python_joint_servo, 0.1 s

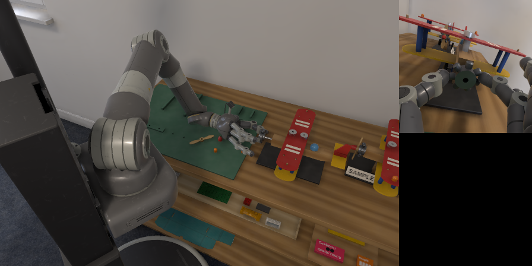R joints -54 78 -20 91 -91 93 -150, 596 68 851, 46 -89 2, -87 -44 23, 46, tips 0 -38 176, 30 94 176, 0 31 178, -30 94 176. Torso joints 772. Base. Camera -50 -518 1636, 40 63 -67, 84 -55 -2
arm.servo_j([-0.951, 1.364, -0.355, 1.588, -1.584, 1.620, -2.621])
arm.gripper.move(0.046)
arm.move_thumb(0.000, -0.038, 0.176)
arm.move_index(0.030, 0.094, 0.176)
arm.move_middle(0.000, 0.031, 0.178)
arm.move_ring(-0.030, 0.094, 0.176)
torso.move(0.772)
base.move(0.000, 0.000, 0.000)

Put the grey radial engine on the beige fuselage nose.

arm.servo_j([-0.945, 1.367, -0.357, 1.589, -1.587, 1.614, -2.614])
arm.gripper.move(0.031)
arm.move_thumb(0.000, -0.027, 0.174)
arm.move_middle(0.000, 0.015, 0.173)
